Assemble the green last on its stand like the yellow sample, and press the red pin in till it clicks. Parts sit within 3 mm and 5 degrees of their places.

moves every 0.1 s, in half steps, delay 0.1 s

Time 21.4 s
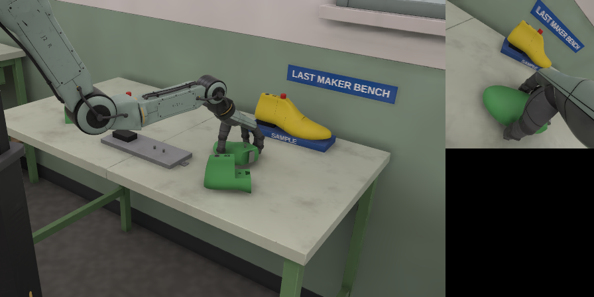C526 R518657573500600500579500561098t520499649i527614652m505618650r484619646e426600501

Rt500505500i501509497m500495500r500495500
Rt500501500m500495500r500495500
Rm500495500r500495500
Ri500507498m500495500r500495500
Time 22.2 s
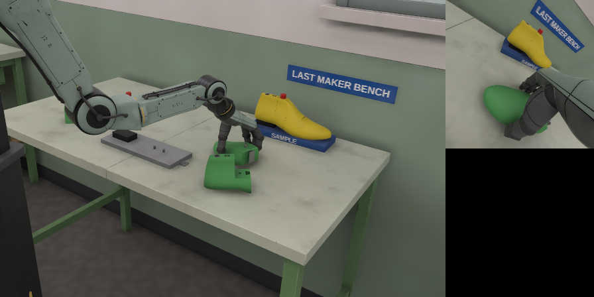C526 R518657573500600500579500561095t520500649i527621650m505607650r484606645e426600501

Rt500516501i500494502m500496500r500504500
Rt501532499i500485503m500492499
Rt502543496i499479504m500488499
Rt501537496m500484498
Rt501537495i499487501m501481498r500499500
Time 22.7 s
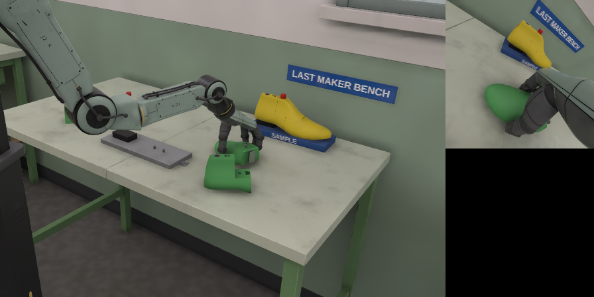C526 R518657573500600500579500561083t521508649i527610653m505610650r484610645e426600501

Ri500487501
hold
Rt500536495m501480498
hold
R500486500
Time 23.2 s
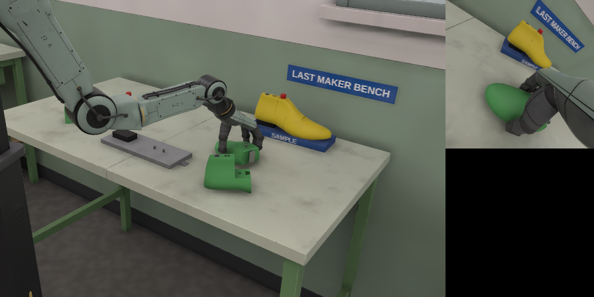C526 R518657573500600500579500561083t521508649i527610653m505610650r484610645e427600501

R500462500
R501444502500510500500
R501438502500528500500t499536495i500486501r500498500
R504440503500540500500t498536495r500494500
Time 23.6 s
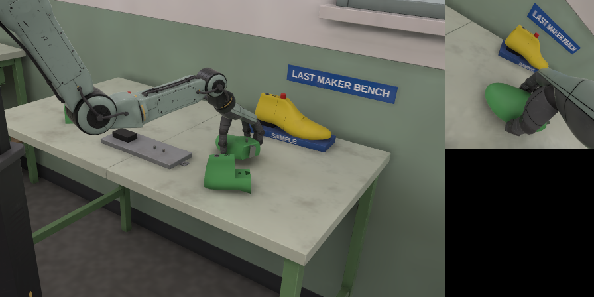C526 R518649573500600500583500556083t521509649i527611653m504610650r484610645e426600502

R504442505500544500500
R504444505500546500500
R502446504500546500500
R496450500498546501500
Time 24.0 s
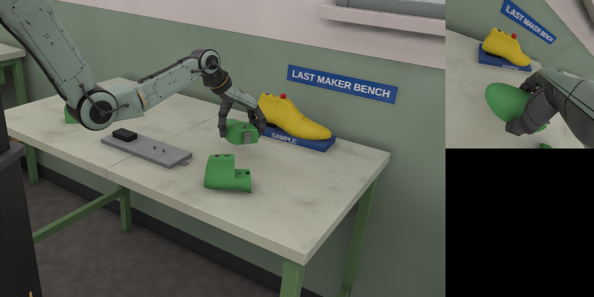C526 R519637574500600501597500525083t521509649i527610653m504610650r484609645e427598507

R489456494498546501500
R477466489499546498500
R461484478498546501500
R455506475498544501500
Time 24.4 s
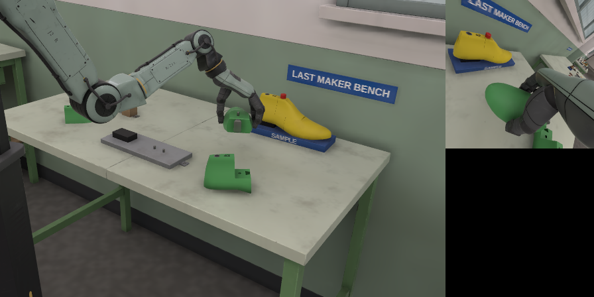C526 R514629571500600501599500485083t521509649i527610653m504610650r484609645e425597511

R467526480498544501500
R482540491498546501500t497536494i499486501m502480497
R500546500498546501500
R510548507498546501500
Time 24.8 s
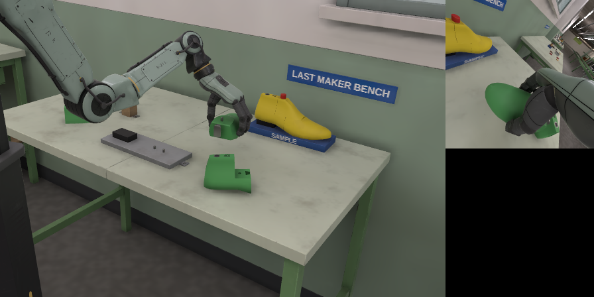C526 R509635568501600501590500456083t520508649i527610653m505610650r484609645e425596515

R515550508500544500500
R515548508500542500500
R514542507500538500500
R511538506500532500500
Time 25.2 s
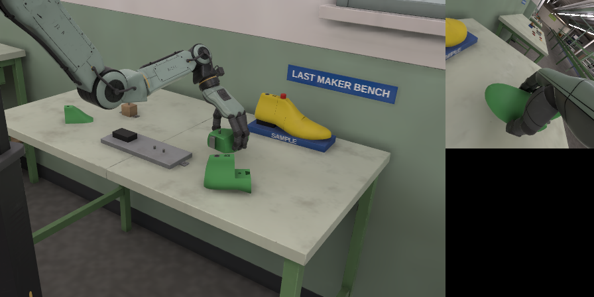C526 R513647570500600501570500429083t519508649i527610653m505610650r484609645e432588524

R508536503500524500500
R505530502500516500500
R501516502500508500500
hold
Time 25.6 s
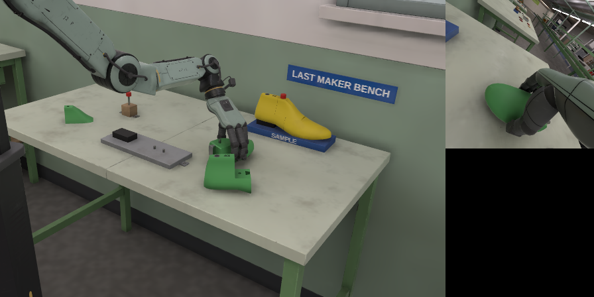C526 R514655571500600500558500418083t519508649i527610653m505610650r484609645e437581530

hold
hold
hold
R502502499
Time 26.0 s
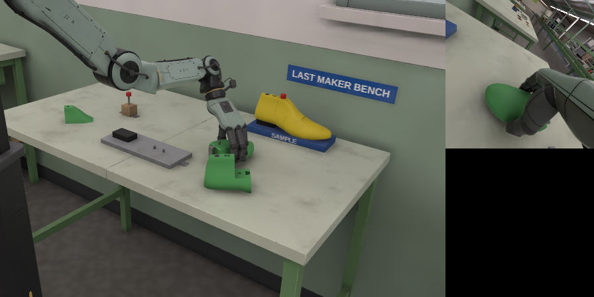C526 R514655571500600500557500418083t519508649i527610653m505610650r484609645e437582529

R502504499499502503500
R500504500
R501504502499502503500
R501504502497502504500
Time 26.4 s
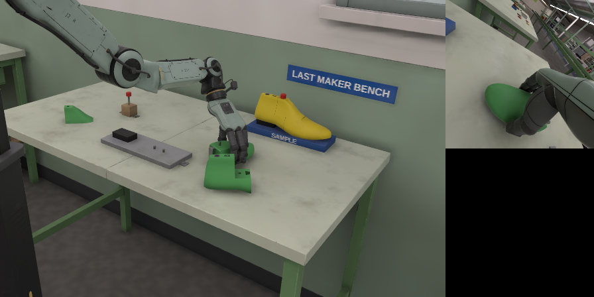C526 R514657571499600500556501417083t519508649i527610653m505610650r484609645e439579531

R500502500
hold
R499502498
hold
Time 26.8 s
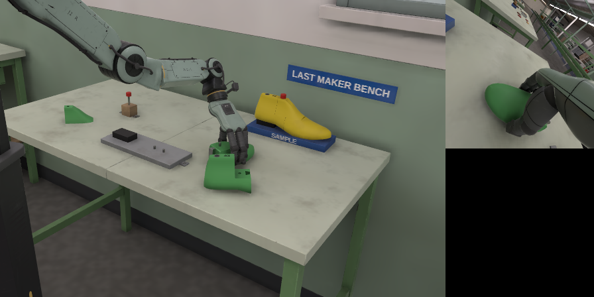C526 R514657571498600499556500417083t519508649i527610653m505609650r484609645e440578532

hold
Rt499521499i500493501m501489500r500498500
R500500500t500502500i500499500m500499500r500499500
Rt500499500i500501500m500501500r500501500
hold
Rt499500500i500501500m500501500r500502500
Rt499500500i500501500m500501500
Rt500497500i500502500m500504500r500505500
Rt500492500i500507499m500506500r500506500
